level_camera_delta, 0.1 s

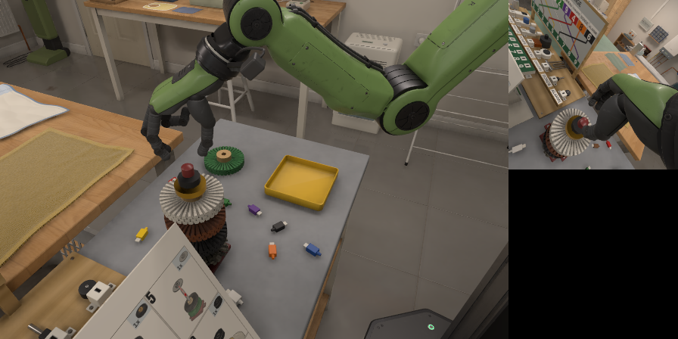R -113 314 437, -3 100 0, -100 -3 -6, 41, tips 15 19 124, 23 74 125, 6 75 125, -10 40 66. Camera 594, -1 63 78, 100 1 0

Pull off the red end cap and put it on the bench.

R498514502500500500494t500503500i500496500m500496500r500500500
